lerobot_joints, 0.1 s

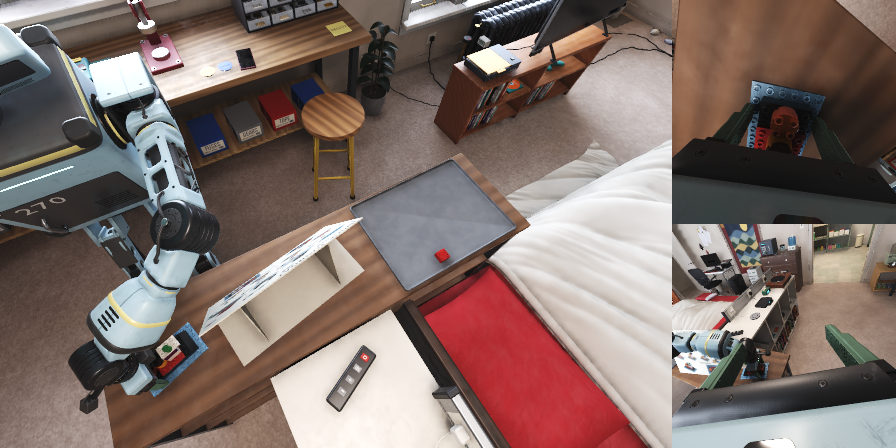R joints 56 79 20 141 -91 72 33, 387 -299 489, 86 39 -34, 42 -91 2, 110. L joints 109 3 -112 73 -87 69 -4, 510 -8 25, -1 2 -100, -96 -29 0, 81. Torso joints 444. Base. Camera 779 361 896, -42 24 -87, 48 88 1
{"right_j1.pos": 56.3, "right_j2.pos": 78.6, "right_j3.pos": 20.1, "right_j4.pos": 141.0, "right_j5.pos": -90.7, "right_j6.pos": 72.3, "right_j7.pos": 32.9, "right_grip.pos": 100, "left_j1.pos": 108.6, "left_j2.pos": 3.5, "left_j3.pos": -112.0, "left_j4.pos": 73.0, "left_j5.pos": -86.8, "left_j6.pos": 69.0, "left_j7.pos": -3.8, "left_grip.pos": 73, "t1.pos": 444.4, "forward.pos": 0.0, "left.pos": 0.0, "turn_left.pos": 0.0}

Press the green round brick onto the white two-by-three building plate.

{"right_j1.pos": 56.3, "right_j2.pos": 78.5, "right_j3.pos": 20.2, "right_j4.pos": 141.0, "right_j5.pos": -90.7, "right_j6.pos": 72.4, "right_j7.pos": 32.9, "right_grip.pos": 100, "left_j1.pos": 111.1, "left_j2.pos": 4.4, "left_j3.pos": -110.6, "left_j4.pos": 75.3, "left_j5.pos": -85.6, "left_j6.pos": 70.9, "left_j7.pos": -3.0, "left_grip.pos": 80, "t1.pos": 444.6, "forward.pos": 0.0, "left.pos": 0.1, "turn_left.pos": 0.0}
